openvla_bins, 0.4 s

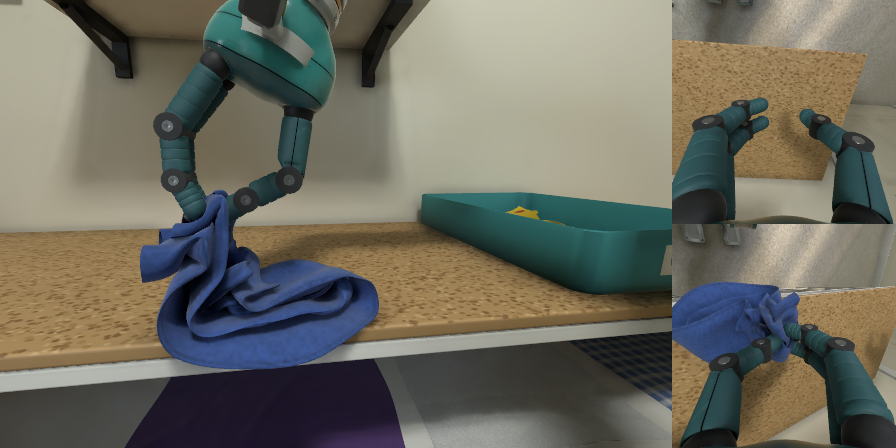R -90 -15 219, -41 91 6, -89 -39 -21, 1, tips 0 -9 143, 12 7 145, -12 11 145. L -433 -59 198, 0 98 19, -99 3 -15, 34, tips 0 26 145, 12 -25 146, -12 -25 147. Base. Camera 895, 0 -98 -19

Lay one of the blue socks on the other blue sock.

147 131 132 119 110 180 0 128 128 128 128 128 128 128 128 128 128 128 128 128 128 128 69 128 128 128 128 128 128 128 128 128 128 128 128
